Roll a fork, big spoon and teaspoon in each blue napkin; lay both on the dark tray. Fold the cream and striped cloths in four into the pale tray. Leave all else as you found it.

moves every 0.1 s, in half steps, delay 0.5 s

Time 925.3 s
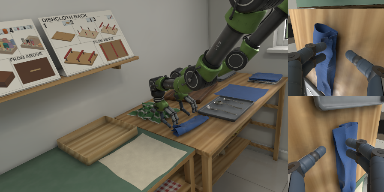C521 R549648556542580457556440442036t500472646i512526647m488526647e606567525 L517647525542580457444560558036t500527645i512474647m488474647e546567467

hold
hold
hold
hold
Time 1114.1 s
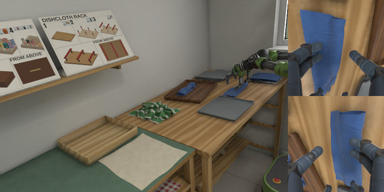C521 R660639654473592528565539434050t500466646i512533647m488533647e769588603 L638640632473592528435461566050t500534645i512467647m488467646e686588522

R481512520 L478508522
R479510521 L475504525
R480510522 L475504525
R478514522 L477506524
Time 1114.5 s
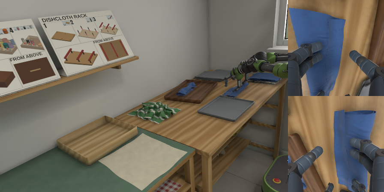C521 R658643657472591529564540435050t500466646i512533647m488533647e767588604 L636646634472592529436460565050t500534645i512467647m488467646e685588524

R479514523 L476506523
R479516523 L478506522
R479514523 L478504522
R476510523 L479502523
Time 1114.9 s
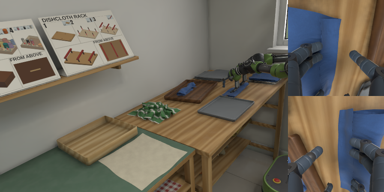C521 R655645660472591529565541435050t500466646i512533647m488533647e763588605 L632648638472592529436460565050t500534645i512467647m488467646e684588529

R477506524 L477500524
R473502526 L475500525
R473500526 L475500525
R475498525 L477498524
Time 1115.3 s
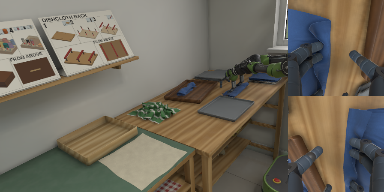C521 R651648664472591529565540435050t500466646i512533647m488533647e758588607 L628649642472592529436460565050t500534645i512467647m488467646e682588534

R479496521 L480494522
R484488516 L484488516
R490480510 L488480511
R493476508 L492476507
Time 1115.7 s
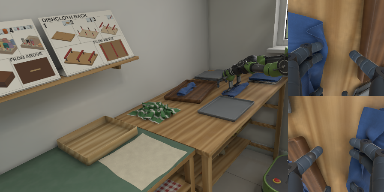C521 R647649668472591529565541435050t500466646i512533647m488533647e753587609 L624650646472592529436460565051t500534645i512467647m488467646e680587539

R496476505 L496474505
R499482503
hold
L500496500
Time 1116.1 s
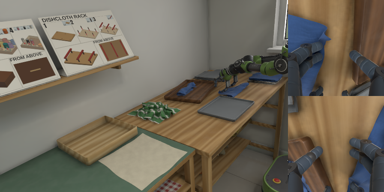C521 R643649672472591529565540435050t500466646i512533647m488533647e748586611 L621649649472592529436460565050t500534645i512467647m488467646e678586543

hold
hold
hold
hold
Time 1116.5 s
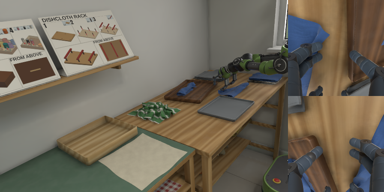C521 R642646673472591529565541435050t500466646i512533647m488533647e747586611 L620646651472591529436460565050t500534645i512467647m488467646e678586544

hold
L502500499
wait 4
R505492493 L506492494
R513484486 L513484486499500498500
R523476476500502500500 L523474476
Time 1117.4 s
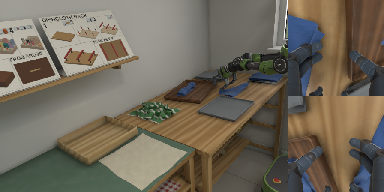C521 R642645673472591529565541435050t500466646i512533647m488533647e747586611 L619645651472591529436460565050t500534645i512467647m488467646e678586544

R530470467 L531468469496500497500
R539474460 L539468462495500496500
R544476455 L543472458494500494500
R546484451 L546478451494500494500
R548488450 L548482450494500494500
R547490449 L548486450493500495500
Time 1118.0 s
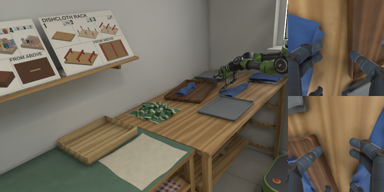C521 R643643671471591529564541435050t500466646i512533647m488533647e749587610 L621644649472592529436460565050t500534645i512467647m488467646e679587542

R546492451 L546490451
R540494457 L539492460495500496500
R533498468 L532496466
R522498478 L521496479
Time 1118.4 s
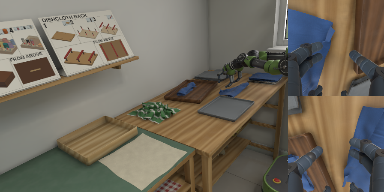C521 R650640665472591529564541435050t500466646i512533647m488533647e757588607 L627639643475593526435464566050t500534645i512467647m488467646e682587535

hold
R504500495
L501500497
hold
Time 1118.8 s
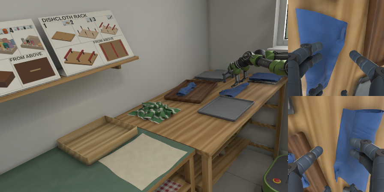C521 R657638657472591529564541435050t500466646i512533647m488533647e766588604 L635638635477594523434467567050t500534645i512467647m488467646e684588528

hold
hold
R506498506 L505500509
R512498514501500502500 L508500518501500502500
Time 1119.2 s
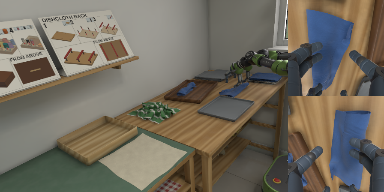C521 R660638655472591529564541435050t500466646i512533647m488533647e769588603 L637637633478595523433468568050t500534645i512467647m488467646e685588525

R519500526 L514502533502500503500
R525502532 L516504541505500504500
R528502537 L517508548505500504500
R529504539 L518512549505500504500
R527506535500500500500 L516514546505500504500
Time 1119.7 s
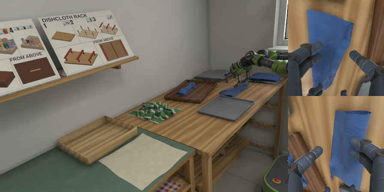C521 R660638655472591529564541435050t500466646i512533647m488533647e769588603 L637637633478595523433468568050t500534645i512467647m488467646e685588525

R523508533 L515518540506500506500
R516508525 L510518531506500506500
R512510518 L506522524506500506500
R507518512 L503524517
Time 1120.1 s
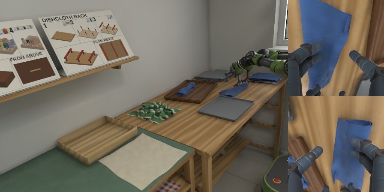C521 R663639660471591529564541435050t500466646i512533647m488533647e771588602 L639638639476594524434466567050t500534645i512467647m488467646e684588530

R503526505 L500530509504500503500
R499536503 L499536503
R498542501 L497538502
R494536506 L494528506
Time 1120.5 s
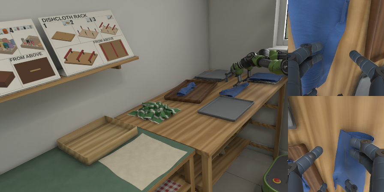C521 R666640665471591529564541435050t500466646i512533647m488533647e771587601 L641641646473593526435463566050t500534645i512467647m488467646e683588535

R490524510 L490516510
R485510515 L488508511
R484502516 L486506512m500498501
R488500511 L489504509
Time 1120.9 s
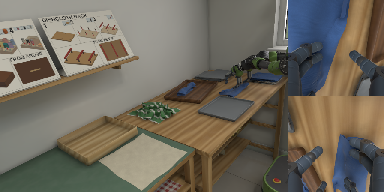C521 R667644667471591529564541435050t500466646i512533647m488533647e771588601 L641646648472592528436460565050t500534645i512467647m488467646e683587537

hold
R498498501
hold
hold
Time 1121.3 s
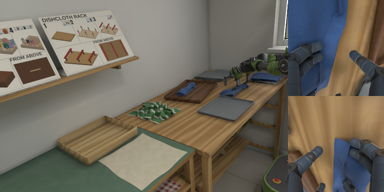C521 R666648669471591529564541435050t500466646i512533647m488533647e768588602 L640649650472592528436460565050t500534645i512467647m488468646e682587540

R498500501
R493500504501500502500 L500500500503500501500
R490500508 L498500501504502503500
R488502511504500503500 L497500502505502504500
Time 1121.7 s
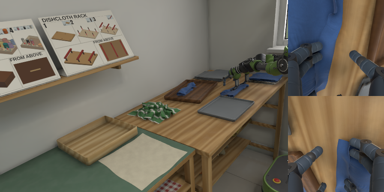C521 R664649670471591529564541435050t500466646i512533647m488533647e766588603 L638650651472592528436460565051t500534645i512467647m488466647e682587541

R487502514505500504500 L494500506506502506500
R484504516506500506500 L490498510506500506500
R482502517 L487496514506500506500
R483500519505500504500 L485496515505500504500
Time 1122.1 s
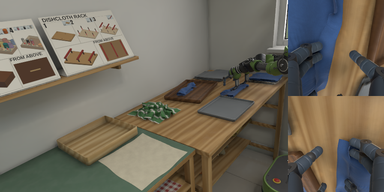C521 R664649671471591529564541435050t500466646i512533647m488533647e766588603 L639650651472592528436460565051t500534645i512467647m488466647e682587541

R483500519 L484498513504500503500
R483500519 L484498513
R482498517 L486498512
R484498516503500501500 L487498514501500502500
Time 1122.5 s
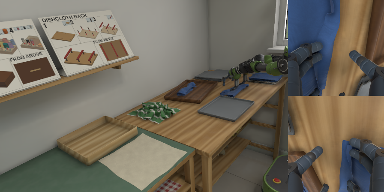C521 R661649673469590531563544436050t500466646i512533647m488533647e764588604 L638650652470590531437456565051t500534645i512467647m488466647e682587541

R486498512 L490498510m500501500
R491498509 L491498509501500502500
R494496506
hold
